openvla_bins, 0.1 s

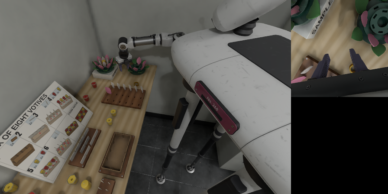R -166 -225 1091, -9 55 83, 82 -43 38, 51. Base. Camera 768, 0 -67 -74

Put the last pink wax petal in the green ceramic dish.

117 143 115 127 112 110 118 128 128 128
